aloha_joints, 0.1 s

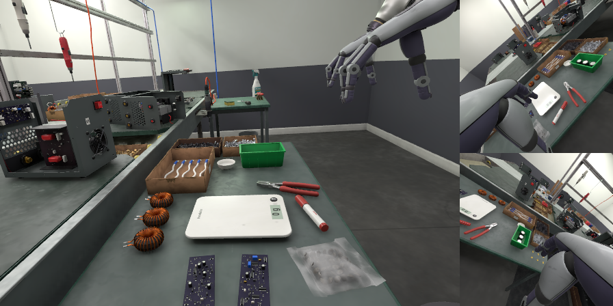R joints -34 28 109 -59 28 59, 532 0 265, 0 0 -100, 95 31 0, 106, tips 16 -12 136, 28 115 137, 6 116 138, -18 116 134. L joints 8 -5 131 -64 24 57, 419 392 275, 0 0 -100, -95 -31 0, 106, tips 17 12 136, 28 -115 137, 6 -115 138, -18 -116 134. Camera 394 938 339, 53 -79 -32, -84 -54 -6
[0.133, -0.079, 2.282, -1.110, 0.426, 0.993, 1.00, 0.017, 0.012, 0.136, 0.028, -0.115, 0.137, 0.006, -0.115, 0.138, -0.018, -0.116, 0.134, -0.585, 0.495, 1.905, -1.029, 0.482, 1.031, 1.00, 0.016, -0.012, 0.136, 0.028, 0.115, 0.137, 0.006, 0.116, 0.138, -0.018, 0.116, 0.134]

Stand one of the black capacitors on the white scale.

[0.133, -0.079, 2.282, -1.109, 0.426, 0.993, 0.90, 0.017, 0.012, 0.136, 0.028, -0.115, 0.137, 0.005, -0.073, 0.133, -0.014, -0.075, 0.133, -0.585, 0.495, 1.905, -1.029, 0.482, 1.031, 1.00, 0.016, -0.012, 0.136, 0.028, 0.115, 0.137, 0.006, 0.116, 0.138, -0.018, 0.116, 0.134]
